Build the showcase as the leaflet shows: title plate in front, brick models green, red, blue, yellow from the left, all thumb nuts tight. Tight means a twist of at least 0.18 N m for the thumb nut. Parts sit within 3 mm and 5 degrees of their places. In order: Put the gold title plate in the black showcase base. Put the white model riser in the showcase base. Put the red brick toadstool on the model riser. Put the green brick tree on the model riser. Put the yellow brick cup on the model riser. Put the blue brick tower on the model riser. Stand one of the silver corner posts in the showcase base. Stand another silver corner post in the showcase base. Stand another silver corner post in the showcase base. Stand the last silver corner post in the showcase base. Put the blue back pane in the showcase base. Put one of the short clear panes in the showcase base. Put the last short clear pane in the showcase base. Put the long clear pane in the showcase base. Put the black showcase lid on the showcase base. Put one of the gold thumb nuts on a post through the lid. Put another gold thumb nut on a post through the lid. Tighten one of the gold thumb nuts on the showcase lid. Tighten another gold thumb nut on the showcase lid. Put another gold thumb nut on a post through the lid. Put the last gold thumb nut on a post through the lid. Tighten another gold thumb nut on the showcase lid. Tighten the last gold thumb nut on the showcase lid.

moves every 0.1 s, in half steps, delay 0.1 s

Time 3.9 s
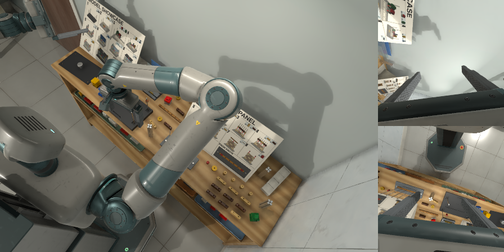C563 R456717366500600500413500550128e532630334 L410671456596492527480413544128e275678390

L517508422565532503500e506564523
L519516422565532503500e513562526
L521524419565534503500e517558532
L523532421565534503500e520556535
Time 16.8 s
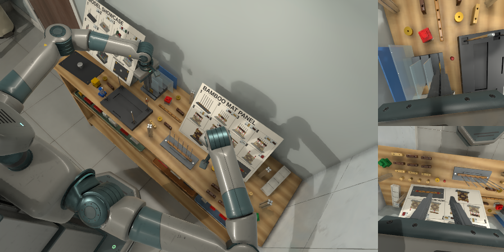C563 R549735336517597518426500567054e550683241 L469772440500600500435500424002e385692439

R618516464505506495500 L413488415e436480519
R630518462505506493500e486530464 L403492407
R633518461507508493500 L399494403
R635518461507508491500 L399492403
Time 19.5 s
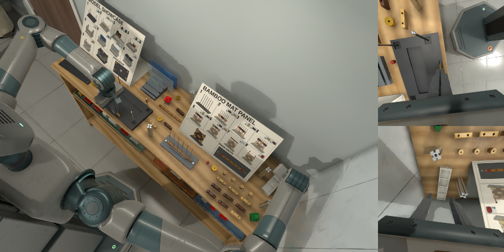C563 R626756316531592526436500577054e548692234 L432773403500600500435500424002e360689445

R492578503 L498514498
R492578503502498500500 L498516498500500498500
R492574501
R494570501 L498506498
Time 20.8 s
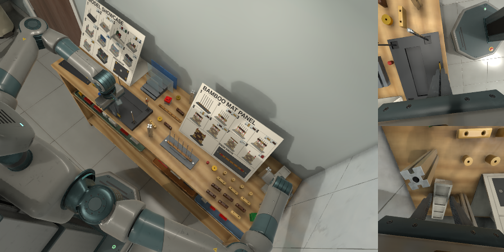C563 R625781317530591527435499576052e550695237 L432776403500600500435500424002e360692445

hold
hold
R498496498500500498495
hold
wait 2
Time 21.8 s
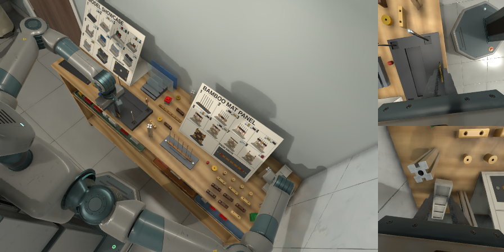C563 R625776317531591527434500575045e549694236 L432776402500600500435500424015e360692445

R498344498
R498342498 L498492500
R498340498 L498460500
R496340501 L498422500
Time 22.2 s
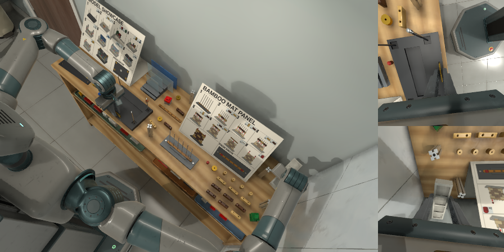C563 R625750317531591527434500575045e548692234 L432776402500600500435500424014e360692445

R496340501e512460535 L498384500
R492342501500502500500e513454538 L493364505500504500500
R476352512500508500500e510454535 L468372530500514500500
R450370527500516500500e510460535 L443396556500528500500
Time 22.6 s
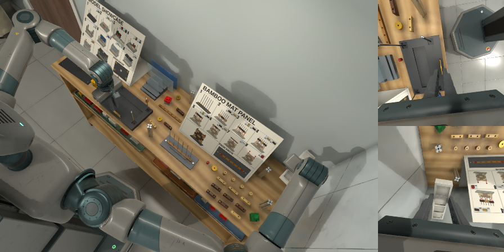C563 R625723317531591527434500575045e549686238 L432759403500600500435500424014e358681445

R415410549500522500500e506468525 L415436583498536500500
R385450564498526500500 L399472600498540500500
R370484572498528500500 L392496607500542500500
R367498575500528500500 L393504609500542502500e372522485
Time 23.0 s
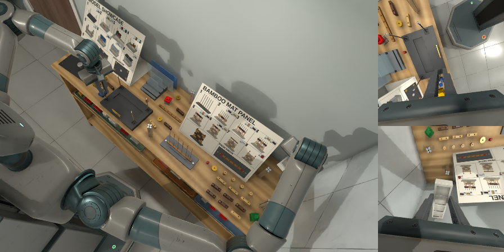C563 R613706323534591523443500582046e550681242 L420746415501600500422500438014e339675444

R365506575502528502500 L393506609500542502500e377520478
R365508575502528502500 L393506609500540502500e384520473
R363508578500528502500 L391506610502540500500e389522468
R361508578500528502500 L391506610502542500500
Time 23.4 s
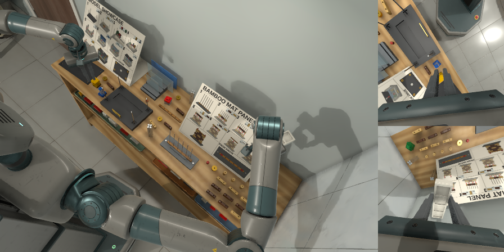C563 R590707336538591517459500591045e552678247 L401746434500600499409500459014e316679440

R361508578500526502500e509444592 L391506612502542500500
R363508576500526502500 L393506609502542502500
R363508576500528502500 L399510600502538502500
R363508576500528502500 L411516588502534502500
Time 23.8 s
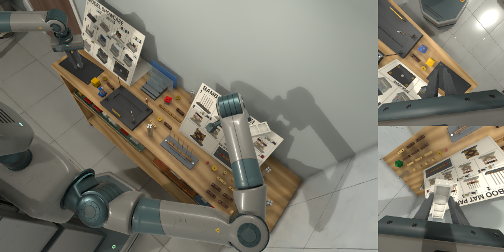C563 R567708350540591511474500597045e553669261 L383748454501600499401501483014e299683434

R363510576500528502500e486434634 L436526564502524502500
R363508576500528502500e471420639 L462532539502516500500
R362508574500528502500e456412639 L483524517
R362506574500528502500e443410641
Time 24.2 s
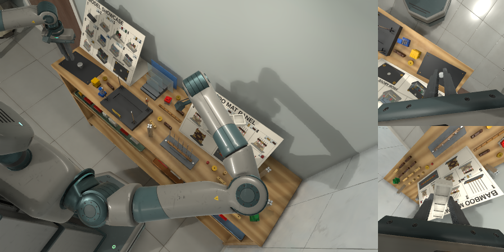C563 R544710363541591503491500600045e551658284 L370752466500600499400500499014e292686431

R364508571500528502500e435424643
R366508573502528500500e429440646
R364508573502528500500e423458647
R364508573502528502500e417468644
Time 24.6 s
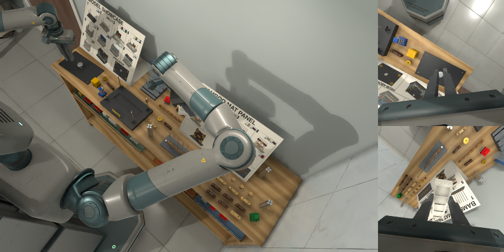C563 R520711376541591496509500600045e541644308 L369754467501600500400501500014e292687431

R364508573500528502500e410478639
R366508573500528502500e402484632
R366508571500526500500e395490625
R366506571502526500500
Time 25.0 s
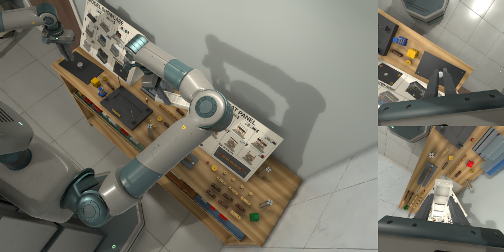C563 R497713389540591489526501597045e525639333 L369754467500600500400500500014e292687431

R366506571502526500500
R366506573502528500500
R366508573502528500500
R366510573502528500500
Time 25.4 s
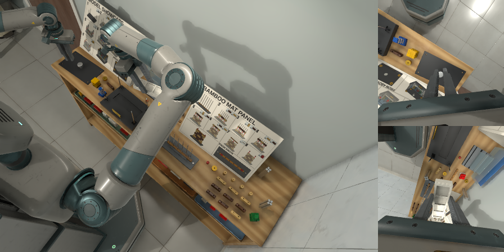C563 R473714402538591482542501591045e505638352 L369754467501600500400501500014e292687431

R366512571502528502500
R372524568502526502500
R392554557502524500500
R418592542502520500500
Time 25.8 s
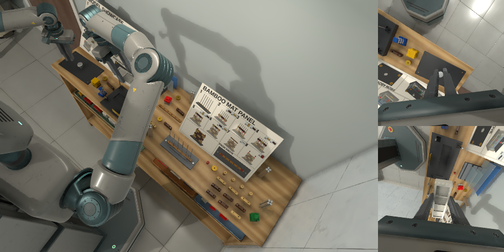C563 R449717415534591476557501582045e483644368 L369754467501600500400501500014e292687431

R453624524502514500500
R482642511
R498650500
R504652497
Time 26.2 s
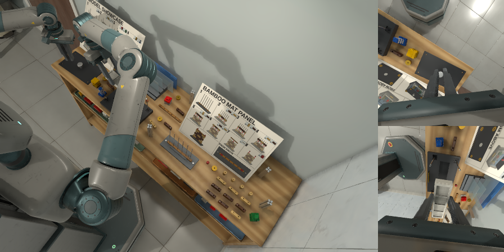C563 R438736421532591473565500576045e473657377 L369754467501600500400501500014e292687431

R501644496
R499630496
R499602496
R502574498
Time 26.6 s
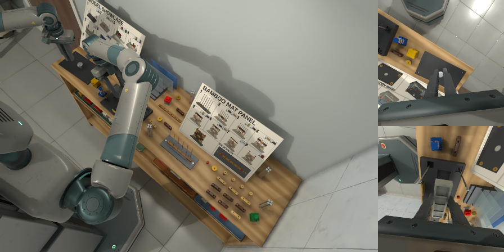C563 R438761421531591473565500576045e473672381 L369754467501600500400501500014e292687431

R504542497
hold
hold
hold
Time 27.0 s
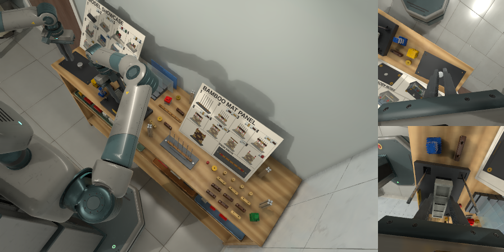C563 R438772421531591473565500576045e473679382 L369754467501600500400501500014e292687431

hold
hold
L501496496
R503498495 L503496495
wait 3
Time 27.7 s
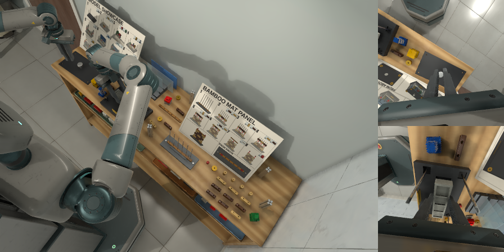C563 R439772421531591474565500576045e474679382 L369753467501600500400501500014e292687431

hold
R499504496
R499512496
R501516496
R502514498
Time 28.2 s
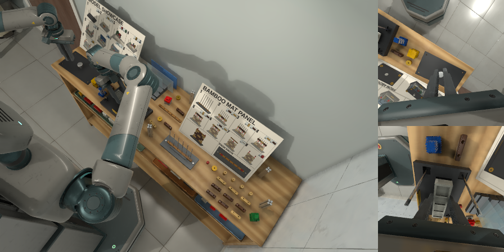C563 R439773421531591474565500576045e473679382 L370753467501600500400501500014e292687431

R502514498
R499514496
R499512496
R500506498
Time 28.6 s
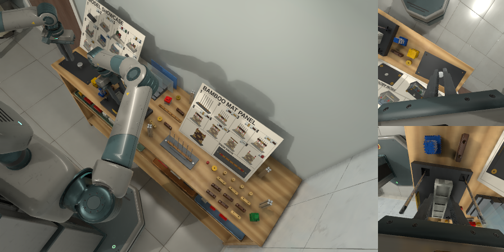C563 R439776421532591473565500576046e473681382 L370753467501600500400501500014e292687431

hold
hold
R502500498500500500515
R502500498500500500511
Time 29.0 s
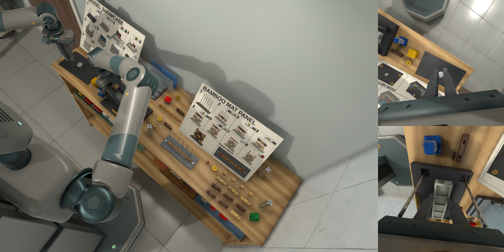C563 R439776421532591473565500576046e473682383 L370753467501600500400501500014e292687431

hold
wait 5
R501480496
R501444496e497464496
R500402498e500436490
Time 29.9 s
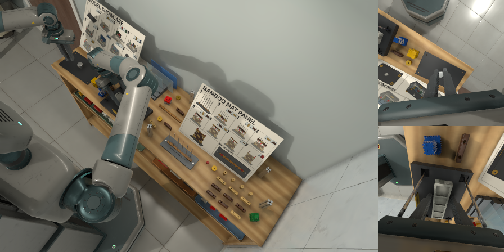C563 R439776421532591473565500576057e473682382 L370753467501600500400501500014e292687431

R500370498
R505356491500498502495
R517356481502496502500
R542378461503494504500 L521496490500496502538
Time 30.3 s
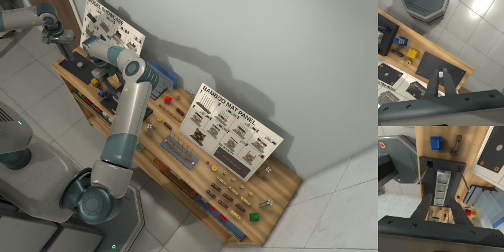C563 R439757421532591474564500577052e474668380 L370753467501600500400501500014e292687431

R572416435503492504500 L556492481500490502500
R597454415503490506500 L594488468500480502500e573486536
R609480403503490508500 L623486459500474500500e594484543
R613494398503490508500 L636486455500470500500e611482544
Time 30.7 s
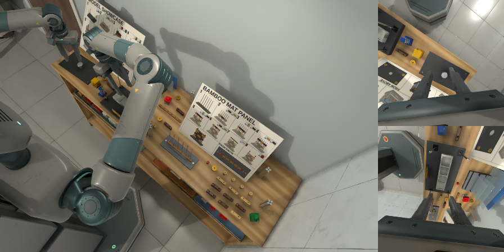C563 R449740412531592478561499580052e489655371 L377753465500600500400500495052e298686434

R612498396503490508500e627480408 L642486452500468500500e618484541
R613500398503490506500 L642484452500468500500e624484536
R612500396503490506500 L644484450500468498500e631486531
R612502396503488508500 L644484450502468498500e636486524
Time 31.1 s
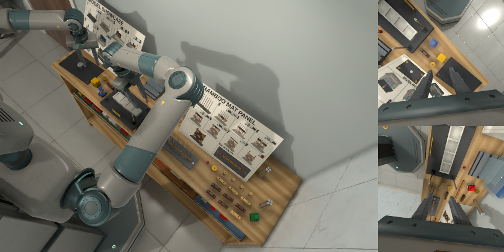C563 R469739395528594482555499583052e512650354 L401751457499600500403499476052e318682441

R612502396501488508500 L644486452502468500500e641488517
R613500398501488508500 L644484452502468500500e641488509
R613500398503490506500 L644484452500468500500e644488500
R611500398503490506500 L644484452500468498500e645488492
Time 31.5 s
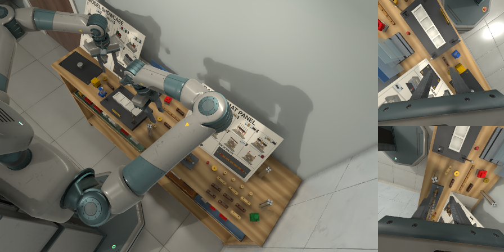C563 R489739378525596486549500587052e532650332 L426748449499600500409499458052e342680445

R610500396503490506500 L644486450500468498500
R611498398501488506500 L644486452502468498500
R611498398501488508500 L642486452502468498500
R609498399501490506500e544556324 L642484452502468498500
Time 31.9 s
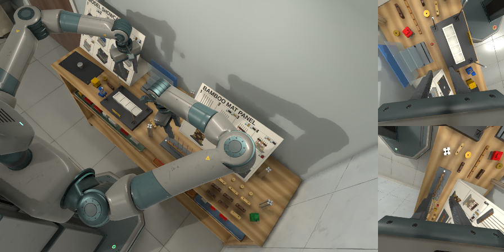C563 R508740360522597490543499590052e548656304 L452746441499600499419499441052e367677443

R609500399503490506500e529560321 L642484452502468498500
R607500399503490506500e514566327 L642488452502468498500
R609498399503488506500e502576331 L640496454502468498500
R587498416501490504500e495564373 L625524459502470498500
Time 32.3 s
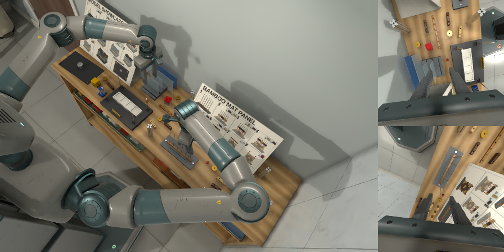C563 R528740343518598494537499593052e554667271 L477744433499600499432499426052e392676434

R553498451 L598564467502474498500
L562600482502482498500
R500496500498500498500 L528616495502490498500
L504608501
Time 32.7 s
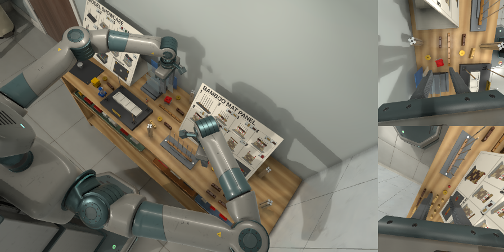C563 R540740332515599496533499595052e553675254 L496752426499600500445499416052e411682424

L498584500
L497554496
hold
hold
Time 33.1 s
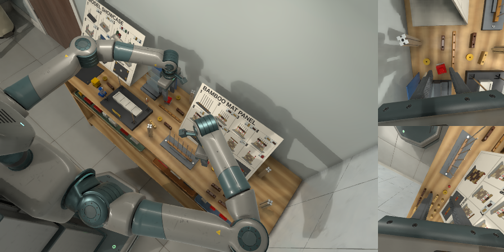C563 R540740332516599495533500594052e553675254 L497769427500600500447500415052e413692423

L496500501
hold
hold
hold
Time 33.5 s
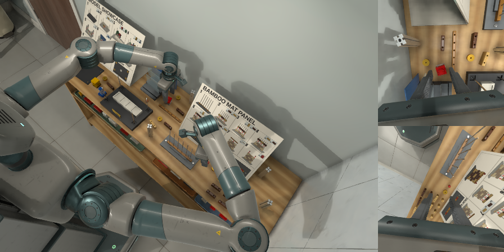C563 R540740332516599495533500594052e553675255 L497770427500600500447500415052e413692423

hold
R494496501 L494496501
hold
L494498501
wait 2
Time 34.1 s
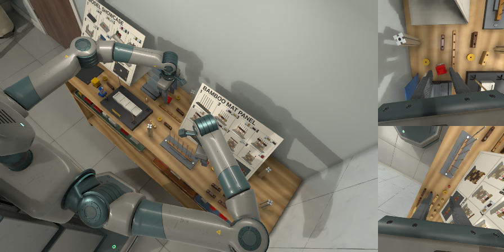C563 R539740333516599495533500594052e553675255 L497770427500600500447500415052e412692424

hold
L494508499500488500500
L492520499500478500500
L492534499500478500500
L496540499500486500500
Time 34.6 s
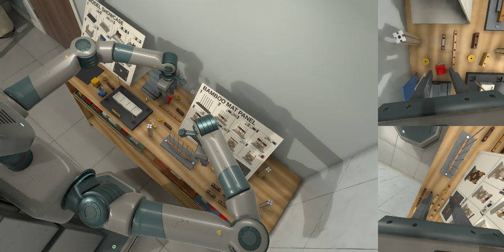C563 R539740332516599495533500594052e553675255 L497771427500600500451500413052e412693424

L498538498
L498530498
hold
L496506499
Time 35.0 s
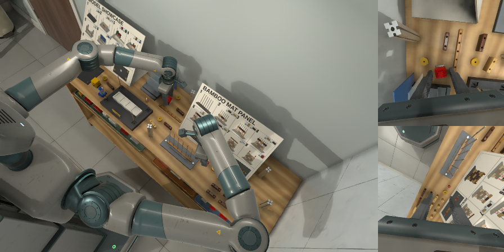C563 R539740333516599495533500594052e553675255 L496778427500600500457500410052e412697423

hold
L498498500500500500479
hold
L498498498
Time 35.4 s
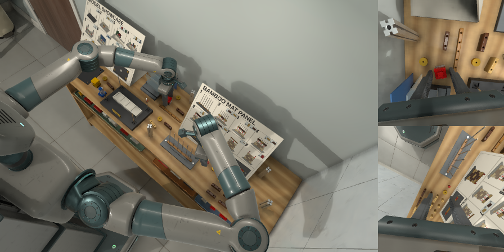C563 R539740332516599495533500594052e553675255 L496779427500600500457500410040e412698423

hold
hold
L498498500500500498497
hold
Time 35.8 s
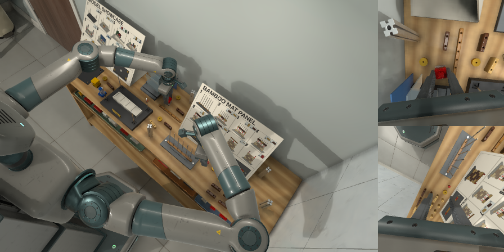C563 R539740332516599495533500594052e553675255 L496779427499600500457500410033e412698423

hold
hold
R522508476500498502500 L496466499
R551520451501494504500 L488434498
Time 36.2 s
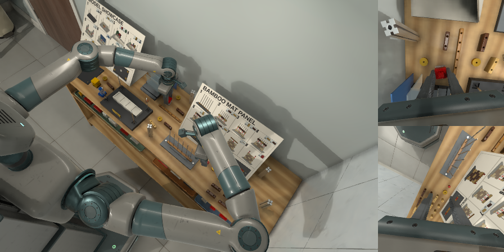C563 R539740333516599495533500594052e553675255 L496779427500600500457500410033e412698424

R579532424503492506500 L461412494500506500500
R595538411503490506500 L425416488500512500500
R600540406503490506500 L392440486500516500500
R602540404501488506500 L370466485498516500500e389468561
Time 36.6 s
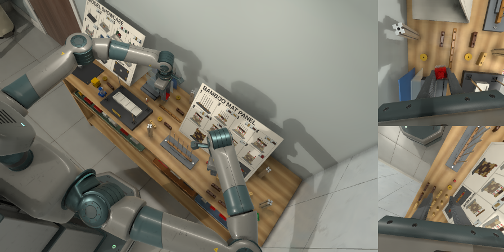C563 R551745322512599497529500596052e550685240 L491767426500600500454500411033e406690428

R603540404501488506500 L360488485498518502500e384478556
R605540403501488506500e463554435 L357498483498518502500e386482547
R605542401501490506500e467548447 L359500481498518502500e383492542
R605542401501490506500e474536464 L361500481498516502500e388496533
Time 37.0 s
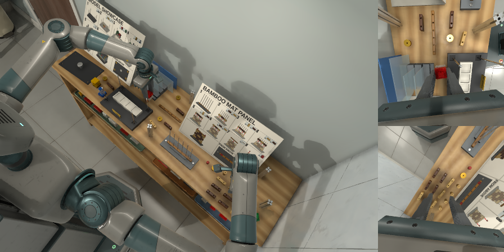C563 R569752306507600499522500598052e543697225 L469763424501600501445501416033e385684438

R605542401501488506500e480528475 L371504483498514502500e397500525
R603540404501488504500 L388506484498512502500
R597540411501490504500 L415512488498510502500
R584538421499492504500 L444516491498508502500
